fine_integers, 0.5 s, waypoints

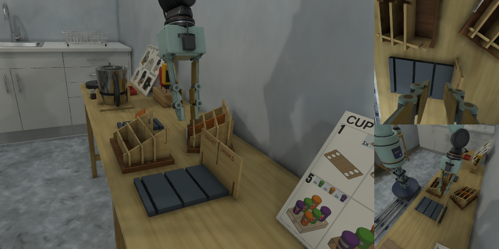R 838 -232 189, -1 -35 -93, 100 0 -2, 30. Base. Camera 533 -879 440, 39 84 -38, 91 -41 4
83834,-23157,18944,20255,20338,-3874,3005,0,0,0

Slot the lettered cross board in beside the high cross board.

89377,-32379,17812,20067,20180,-3840,3004,5,4,1
